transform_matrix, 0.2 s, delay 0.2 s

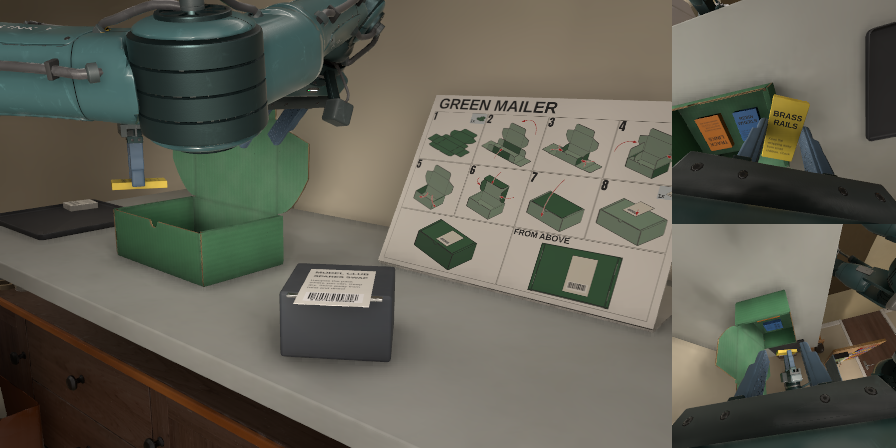R 471 -237 1084, -1 71 -70, -100 -1 1, 44. L 495 129 985, -1 -2 -100, 42 91 -2, 43. Base. Camera -48 -865 1159, 70 67 -23, 69 -72 0
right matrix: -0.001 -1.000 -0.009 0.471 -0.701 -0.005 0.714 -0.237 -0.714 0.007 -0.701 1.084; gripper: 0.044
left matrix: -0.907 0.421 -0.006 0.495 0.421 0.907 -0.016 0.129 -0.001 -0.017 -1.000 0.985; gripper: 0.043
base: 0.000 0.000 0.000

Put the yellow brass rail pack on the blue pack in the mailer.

right matrix: -0.001 -1.000 -0.008 0.471 -0.700 -0.005 0.714 -0.237 -0.714 0.007 -0.700 1.084
left matrix: -1.000 0.018 -0.004 0.520 0.018 1.000 -0.025 0.045 0.004 -0.025 -1.000 0.981; gripper: 0.033
